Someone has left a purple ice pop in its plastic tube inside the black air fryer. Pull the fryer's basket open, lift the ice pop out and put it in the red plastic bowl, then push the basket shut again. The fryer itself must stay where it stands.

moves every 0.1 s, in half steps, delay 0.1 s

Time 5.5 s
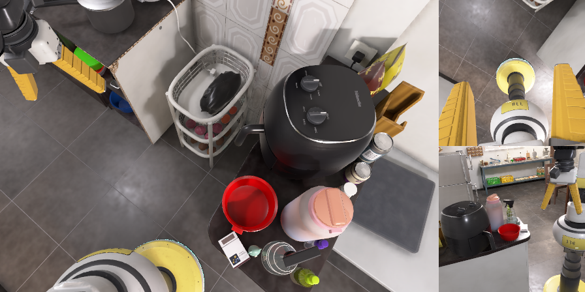C568 R424624328500600500599500515111e428549217

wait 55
R502502501500502500500
R510508501502508499500
R522514502503516497500
R537522502505526497500
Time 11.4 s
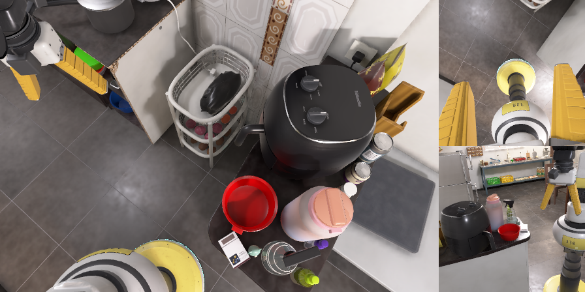C568 R425625328501600501599499510111e428549217

R546528505505532495500
R550532506506536493500
R552532506508538494500
R553532504508538494500
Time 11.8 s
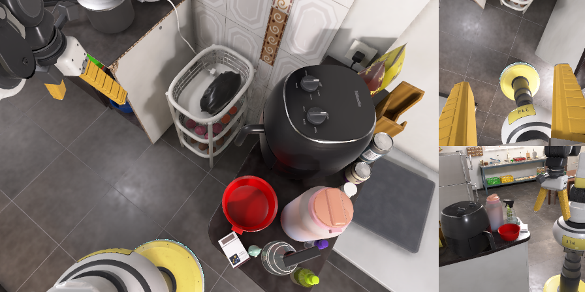C568 R435631329504600504599496487111e428549217

R553532503507538491500
R551532504507538491500
R550532506508538494500
R551530504508536494500
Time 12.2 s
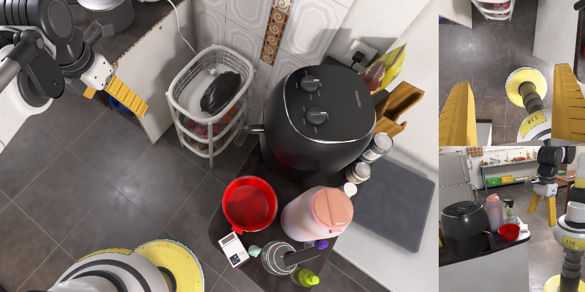C568 R446638330511599507591493459111e428549218

R551530504506536493500
R551532504506538493500
R550532506506538493500
R553532504507538491500
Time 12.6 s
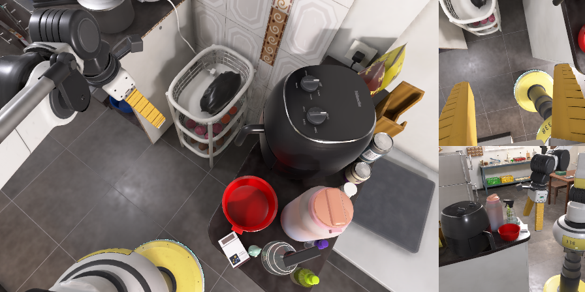C568 R457645331517598508576493435111e429549221

R551530504508536494500
R551532504508536494500
R551532504506538493500
R551532504507538491500
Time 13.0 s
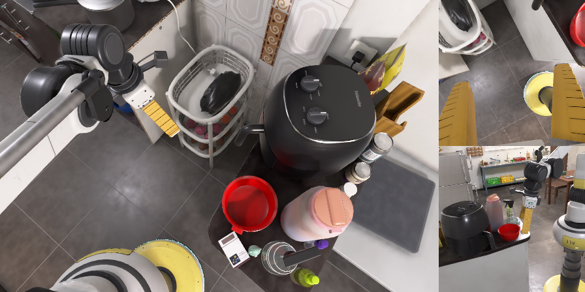C568 R468652331523597508555494417111e430550226

R550530506506536493500
R551530504506536493500
R551532504506536493500
R549532503508536494500
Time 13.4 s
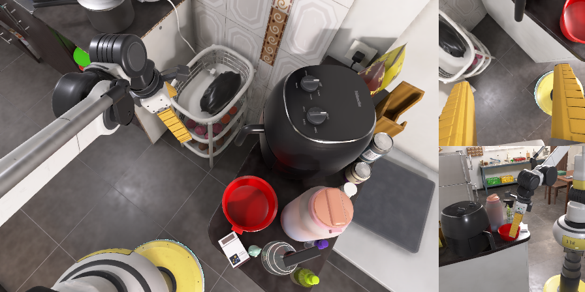C568 R479659332529595505530496405111e433551234

R545528502508534494500
R535520502505526495500
R522514502503516497500
R512508501501510498500
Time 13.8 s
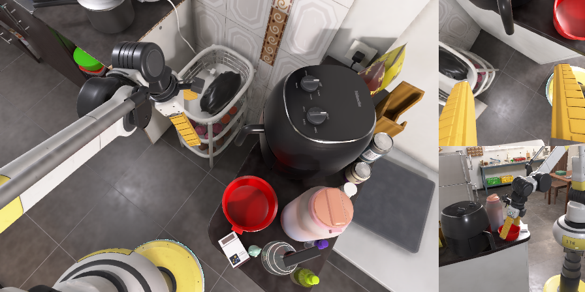C568 R488664333533594503508500400111e436552240

hold
hold
hold
hold
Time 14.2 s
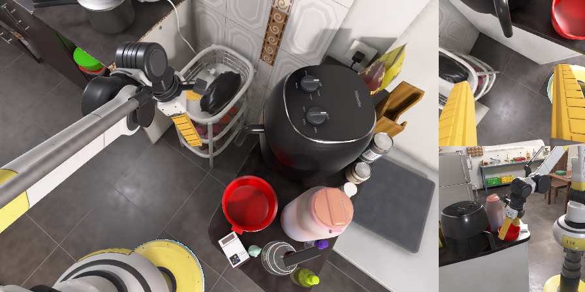C568 R489665333534594502505500400111e436553242

hold
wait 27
R516512500500500500460
R535526502500500500460
R553540503500500500460
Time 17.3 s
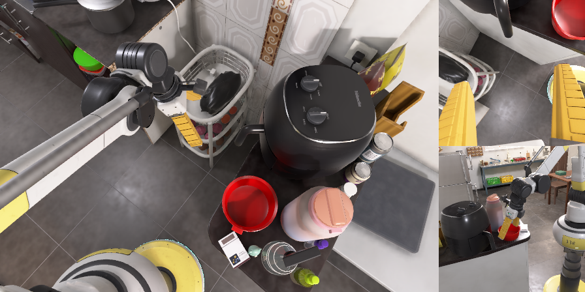C568 R490666333534594502505500400111e437553243

R568550503
R574554502
R578558503500500500471
R578556503
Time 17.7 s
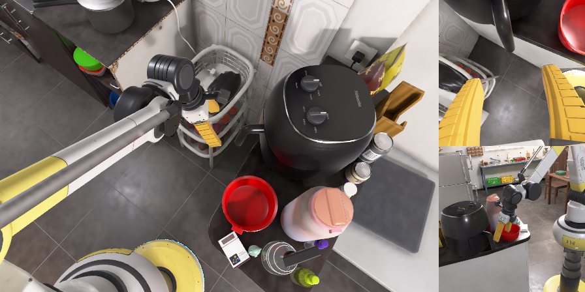C568 R503676333534594502505500400073e444557251

R572552504
R558542502
R546532500
R531522500
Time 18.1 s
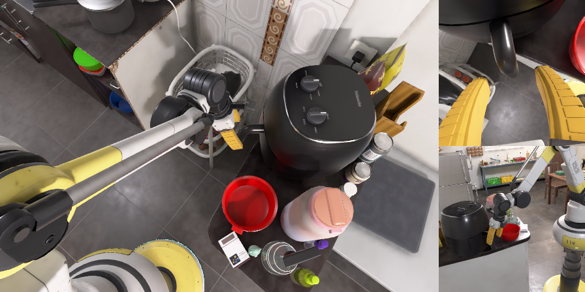C568 R518687334533594502505500400069e453563260

R520516502
R510508501
hold
hold
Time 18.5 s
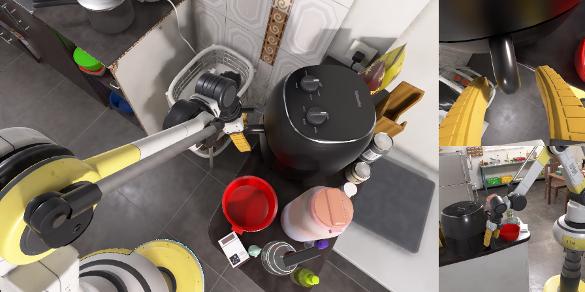C568 R523691334534594502505500400069e457566263

R500500500501500498460
R502502501500500500460
R500502500500500500460
R500500500
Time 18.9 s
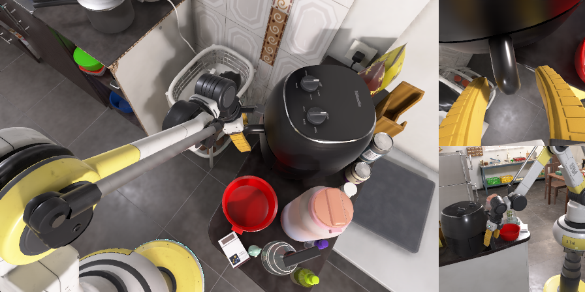C568 R523691334534594502505500400069e457566263

hold
R500500500500500500460
R500500500500500500468
hold
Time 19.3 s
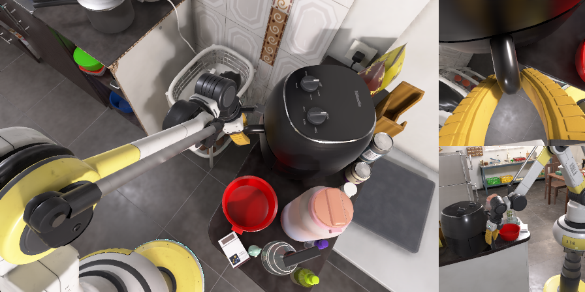C568 R523691334534594502505500400025e457566262

hold
hold
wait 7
R484504498
R466502497
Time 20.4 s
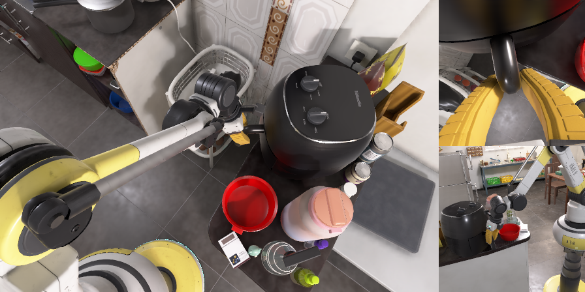C568 R523690334534594502505500400024e456566262

R439502495
R423504493
R410504493
R402502493
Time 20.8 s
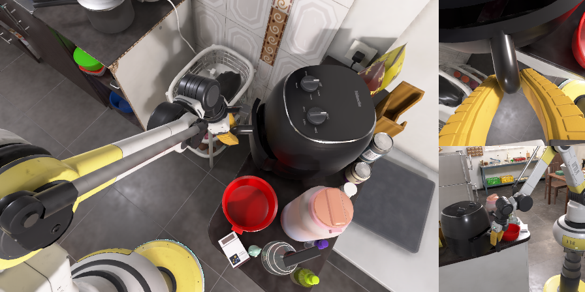C568 R512690333535594502505500400024e452564261

R398502492
R398504492
R410504493
R428504496
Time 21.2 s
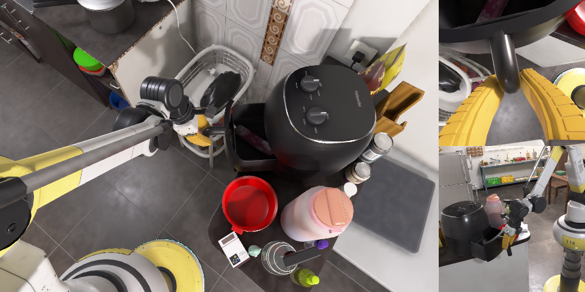C568 R492690332535594502504500400024e443560259

R449504496
R467502499499498502540
R482502499499498502540
R492504500499498502540
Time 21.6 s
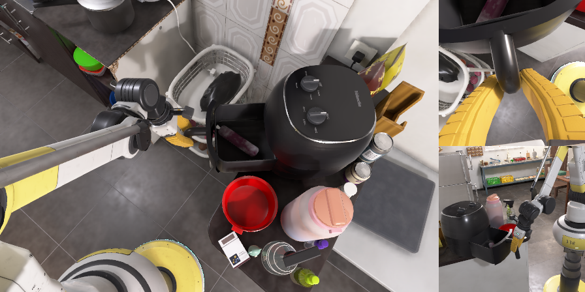C568 R480690332535594502505500400023e439559258

R498504499499498502540
R500500500500498500534
R500498500500500500500
hold
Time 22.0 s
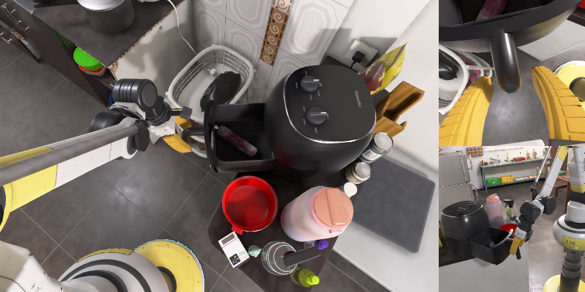C568 R479691331534594502506500400059e438559258

hold
hold
hold
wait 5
R502478501499500504500
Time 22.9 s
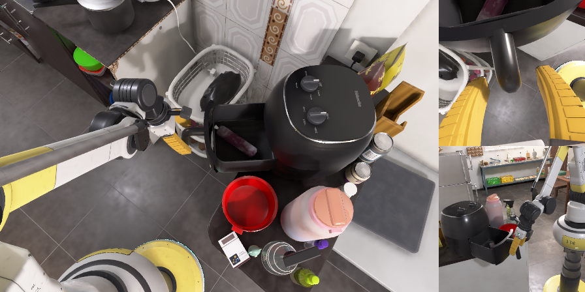C568 R479691332534594502505500400071e439559258

R504452501500500508500
R509426498500500515500
R517412499499500518500
R543416502500500523500
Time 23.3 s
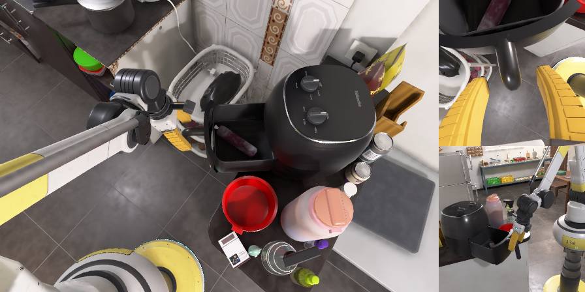C568 R480681332529596501505500400071e438556251

R567434506500500523500
R592460507500500521500
R600482507499500518500
R602496506500500516500
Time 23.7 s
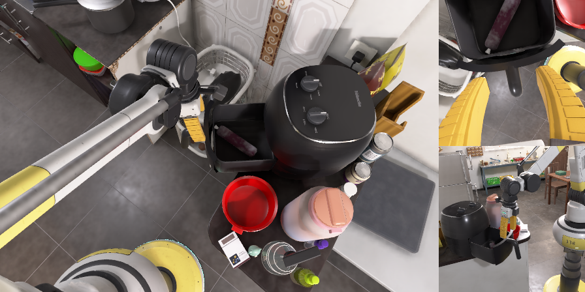C568 R493667332512599501505500400071e442554245

R596500506500500515500
R576502505499500510500
R549502503498500506500
R524500503499500502500
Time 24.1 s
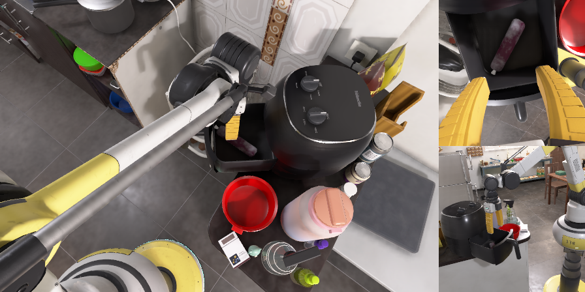C568 R512667333501600500505500400071e453559252

R508500500
hold
hold
hold
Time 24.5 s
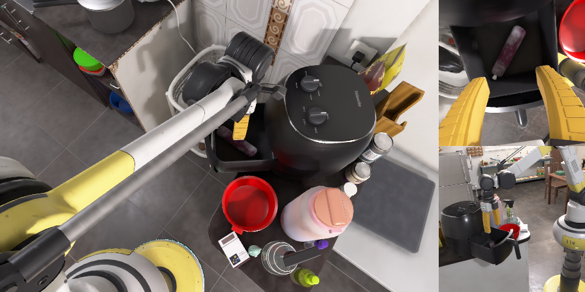C568 R515667333500600500505500400071e455561253

hold
hold
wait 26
R499512502500508500489
R501526502502518501500
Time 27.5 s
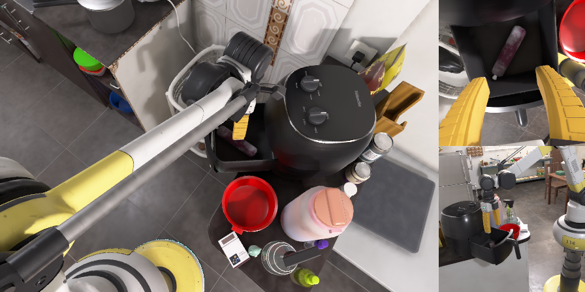C568 R515667333500600500505500400071e455560253

R503542505502528499500
R505550505502534499500
R502556507502536499500
R504556507502538499500
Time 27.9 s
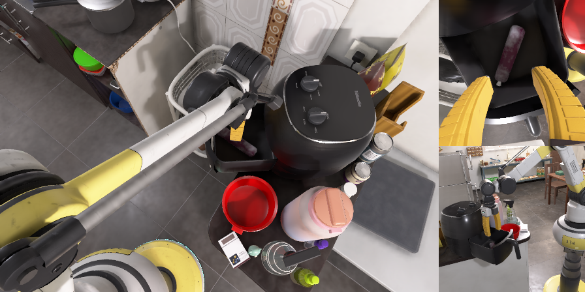C568 R516675334501600501487501401060e457563256

R505556505502540499500
R503556505504538499500
R503554505504538499500
R503548505502534501500
